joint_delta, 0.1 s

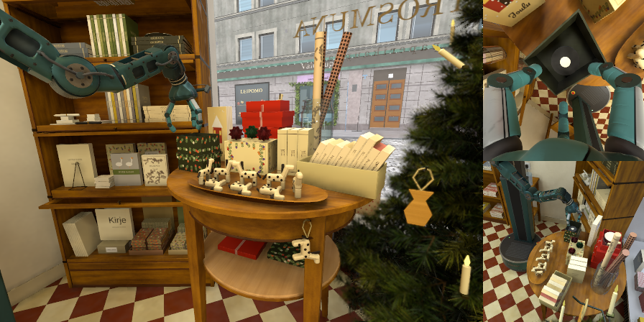R joints -75 48 68 19 -74 150, 213 604 477, 5 12 -99, 26 -96 -10, 89, tips 0 -48 153, 46 26 152, -49 28 153. Torso joints 647. Camera 760 -69 530, -43 87 -22, 90 44 -3

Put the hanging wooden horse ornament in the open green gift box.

R510499514501470456488t500508500i492496500m507496500
